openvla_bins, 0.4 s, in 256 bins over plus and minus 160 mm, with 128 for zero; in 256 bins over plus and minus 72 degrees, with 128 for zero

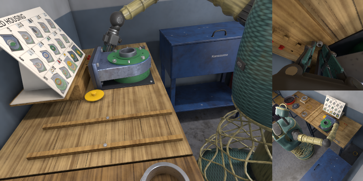R -185 -198 998, -34 90 27, 56 42 -71, 23. Base. Camera 1266, -9 -83 -55

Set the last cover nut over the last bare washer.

128 129 128 128 128 128 22 128 128 128
